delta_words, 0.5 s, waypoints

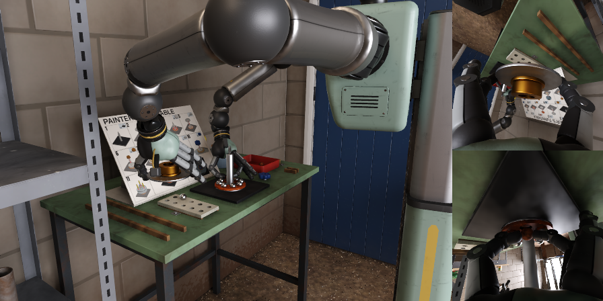R 3 394 1200, 14 83 -54, 98 -4 19, 16, tips 0 -18 129, 23 88 140, 0 15 131, -23 92 138. L -143 257 824, 9 81 58, -100 7 5, 98, tips 0 59 145, 23 -82 144, 0 -57 147, -23 -82 144. Base. Camera 425, 0 24 97, 100 1 0

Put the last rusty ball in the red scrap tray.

R up 6 away 1 close 15t500506497i500489505m500491495r500497502 L up 2 close 14t500477500i500500500m500536497r500500500 B499500500
